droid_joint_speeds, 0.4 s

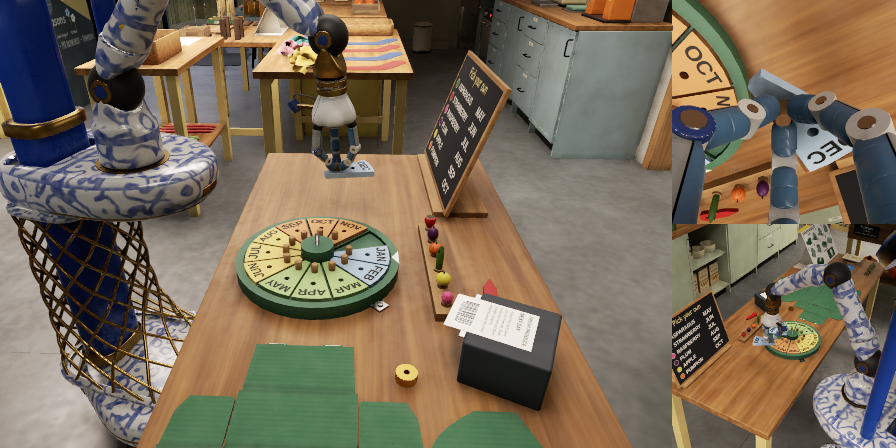R joints -2 27 2 100 2 50 -48, 538 43 129, 5 5 -100, 63 77 7, 7, tips 0 -12 146, 9 6 146, -10 6 146. Torso joints 504. Base. Camera 824 -860 527, -26 83 -50, 95 30 0

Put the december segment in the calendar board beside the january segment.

[0.52, 0.33, 0.04, -0.49, 0.02, 0.16, -0.81, 1.00, 0.000, 0.000, 0.000, 0.000, 0.000, 0.000, 0.000, 0.000, 0.000, 0.000, 0.000, 0.000, 0.000]
